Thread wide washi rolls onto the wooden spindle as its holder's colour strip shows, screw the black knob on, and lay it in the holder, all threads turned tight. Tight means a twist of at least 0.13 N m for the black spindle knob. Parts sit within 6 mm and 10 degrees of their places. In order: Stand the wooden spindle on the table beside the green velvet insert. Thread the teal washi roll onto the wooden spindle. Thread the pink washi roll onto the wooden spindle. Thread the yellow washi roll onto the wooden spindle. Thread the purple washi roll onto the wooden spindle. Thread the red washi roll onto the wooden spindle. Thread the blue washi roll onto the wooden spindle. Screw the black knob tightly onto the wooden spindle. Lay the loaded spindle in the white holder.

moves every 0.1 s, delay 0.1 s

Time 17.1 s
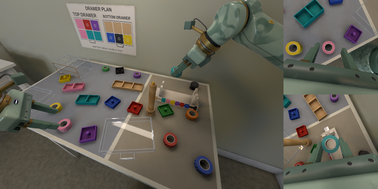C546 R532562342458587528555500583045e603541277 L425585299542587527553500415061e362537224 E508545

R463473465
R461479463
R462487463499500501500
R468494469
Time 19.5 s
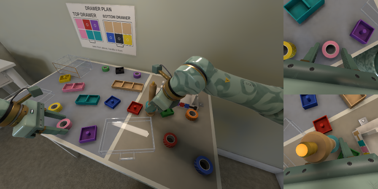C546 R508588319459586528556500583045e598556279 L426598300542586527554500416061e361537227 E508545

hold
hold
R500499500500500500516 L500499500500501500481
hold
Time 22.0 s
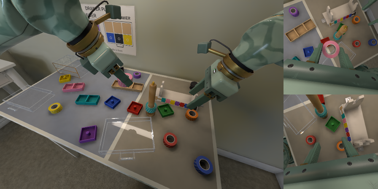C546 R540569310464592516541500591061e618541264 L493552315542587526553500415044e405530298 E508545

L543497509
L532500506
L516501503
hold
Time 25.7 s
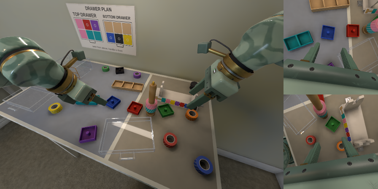C546 R540569310464592516541500591061e619541264 L457578316526589538583499445060e375543273 E508545

L440508505498483502500
L440507505498483502500
L440507504499483502500
L440508504499483501500
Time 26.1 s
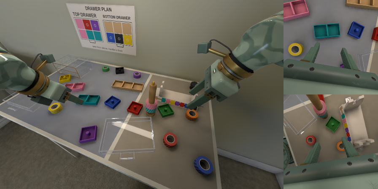C546 R540569310464592516541500591061e619541264 L432582318516590540594499467060e365542253 E508545

L442508504498484501500
L452506503499486501500
L465504502499490502500
L481502501500494501500
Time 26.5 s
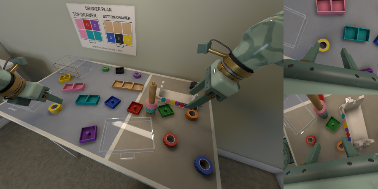C546 R540569310464592516541500591061e619541264 L407586320504591541600499491060e362540238 E508545

hold
hold
hold
hold
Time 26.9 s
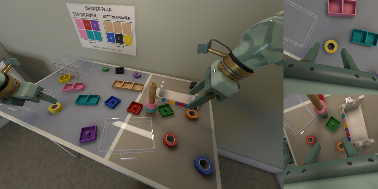C546 R540569310464592516541500591061e619541264 L404586320503591541600500495060e362540237 E508545

L502510502
L503520504
L503526504
L502525502
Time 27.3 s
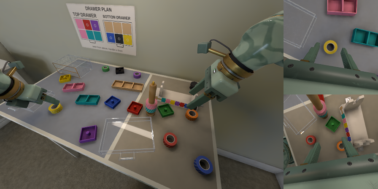C546 R540569310464592516541500591061e619541264 L404590321502591541600500494060e362540239 E508545

L501518500
L500511500
hold
L500501499
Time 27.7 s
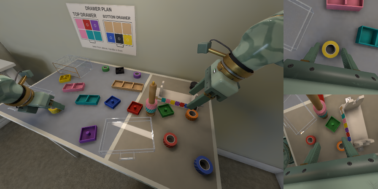C546 R540569310464592516541500591061e619541264 L405599322502591541600500495060e362541240 E508545

L500499499
L500499499500500500481
hold
hold
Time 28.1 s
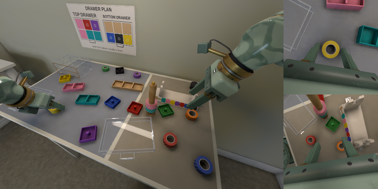C546 R540569310464592516541500591061e619541264 L405599321502591541600500495044e362541240 E508545

hold
L500493500
L500481500
L506468499500501500500
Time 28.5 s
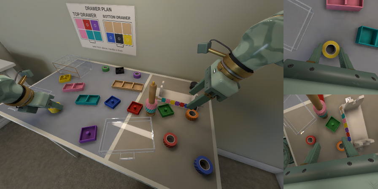C546 R540569310464592516541500591061e619541264 L405595322502591541600500495044e362540240 E508545

L517457499500502500500
L531457499500504500500
L543465498500505500500
L551474498500506500500e511500543
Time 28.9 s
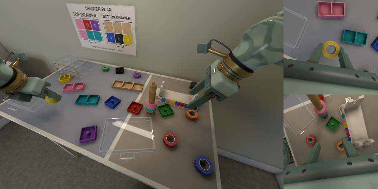C546 R540569310464592516541500591061e619541264 L414580321504591541600500490044e363541244 E508545

L555478498499506500500e516499548
L556478498500506500500e521495550
L556480497500507500500
R500499499 L555479498500507500500
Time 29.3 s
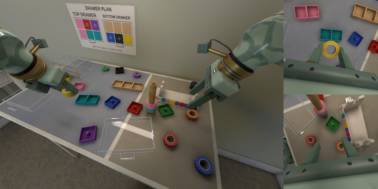C546 R540569310464592516541500591061e619541264 L436571320507591540598500482044e369540263 E508545

L556479498500507499500
L555480498500506499500
L555479497500507500500
L556479497500507500500
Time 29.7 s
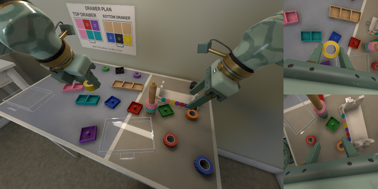C546 R540569310464592516541500591061e619541264 L462562320511591539596500471044e388534287 E508545

L556479497500507499500
L555480497500506499500
L555482497500506500500
L557486497501507500500
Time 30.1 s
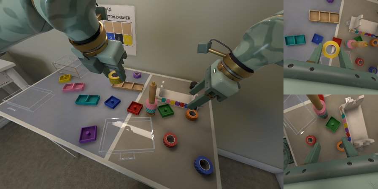C546 R540569310464592516541500591061e619541264 L482554319514592538593500464044e403528297 E508545

L558491497501507499500
L552496498500506499500
L541500498500505499500
L526501499
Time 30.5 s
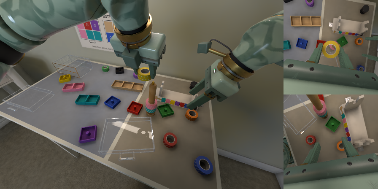C546 R540569310464592516541500591061e618541264 L506552318518592536589501455044e428522304 E508545

L511501500501502499500
hold
hold
hold
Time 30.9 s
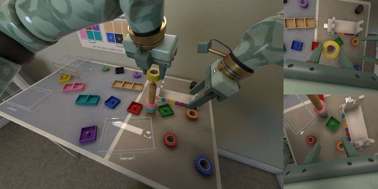C546 R540569310464592516541500591061e619541264 L509552318519591536589500453044e430523304 E508545

L500505499
L500511498
L499514498
L499515499
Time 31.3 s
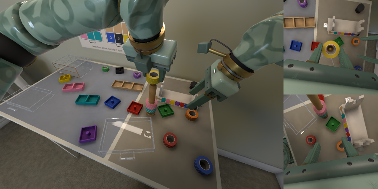C546 R540569310464592516541500591061e619541264 L509555318519591536588500453044e430524304 E508545

L500519499
L500524499
L500531500
L499537500
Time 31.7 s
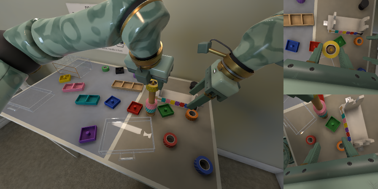C546 R540569310464592516541500591061e619541264 L509564318519591536589500453044e429529305 E508545

L500535499
L500528499
L500517499
L499508499500500500516
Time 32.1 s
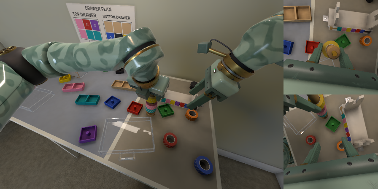C546 R540569310464592516541500591061e619541264 L509578318519591536589500454044e428539306 E508545

L500502500
hold
hold
L499497499
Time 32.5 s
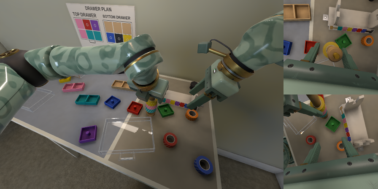C546 R540569310464592516541500591061e619541264 L509579318519591536589500454060e428540306 E508545

L499487498
L499475497
L499460496
L498449496
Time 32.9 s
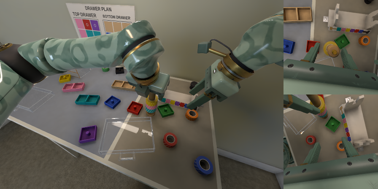C546 R540569310464592516541500591061e619541264 L509569317519591536589500454060e428533306 E508545

L497444500e502469495
L495450507e500473494
L492476525
L489503542501500499500
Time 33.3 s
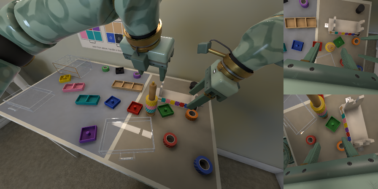C546 R540569310464592516541500591061e618541264 L507551322519591536588500453060e428523304 E508545

L487519552502500499500
L487522553
L488523550502500499500
L488526549503500499500
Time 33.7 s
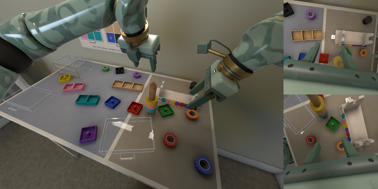C546 R540569310464592516541500591061e619541264 L503558340520591537588500453060e424529304 E508545

L487528550
L488528549503501499500
L488529548
L488531547
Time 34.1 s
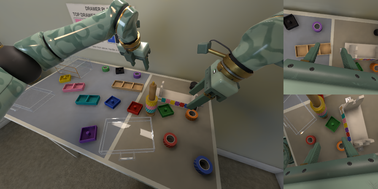C546 R540569310464592516541500591061e619541264 L498570360522589539588500452060e424537305 E508545

L489532546502500500500
L490531543503500499500
L491526535
L493519526
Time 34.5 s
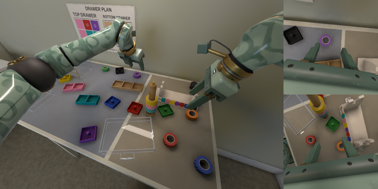C546 R540569310464592516541500591061e619541264 L493584381523588541588499452060e430545306 E508545

L497510514502500500500
hold
hold
hold
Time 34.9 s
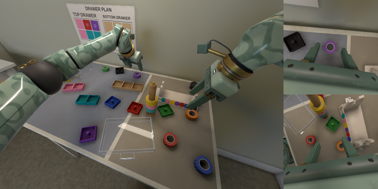C546 R540569310464592516541500591061e619541264 L492586384523588542588500452060e432547307 E508545

hold
L503510502
L504521504
L504527503
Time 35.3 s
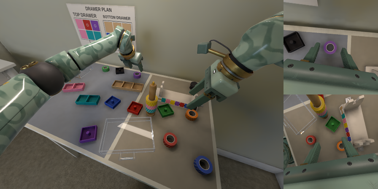C546 R540569310464592516541500591061e619541264 L493589385523588542588500452060e433548307 E508545

L501526502
L500519500
L500510499
L501503499
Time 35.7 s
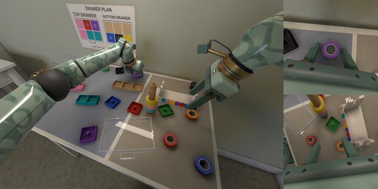C546 R540569310464592516541500591061e619541264 L493599386523588542588500452060e435553306 E508545

hold
hold
L499499500500500500482
hold
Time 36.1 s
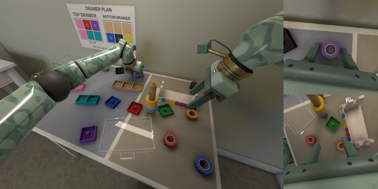C546 R540569310464592516541500591061e619541264 L493599386523588542588500452059e435554306 E508545

L500499499
hold
L500497499500500500497
L500488499
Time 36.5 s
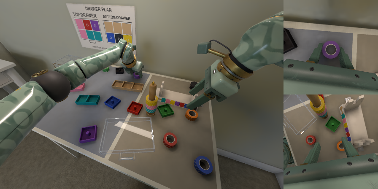C546 R540569310464592516541500591061e619541264 L493599386523588542588500452045e435554306 E508545

L500476498
L502463493
L503455485e490481501
L506456473
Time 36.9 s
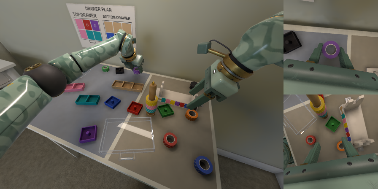C546 R540569310464592516541500591061e619541264 L494586383523588543588500452045e433547307 E508545

L508462463
L510467456
L510469454
L511471453
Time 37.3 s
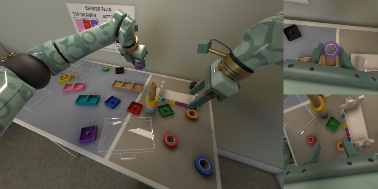C546 R540569310464592516541500591061e619541264 L497573368523587543588500452045e427542306 E508545

L511471453
L511471453
L511471453
L511474452
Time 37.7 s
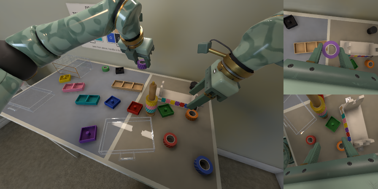C546 R540569310464592516541500591061e619541264 L502559347523587543588501452045e423532305 E508545

L512478451
L512485449
L512491448499500499500
L510496456
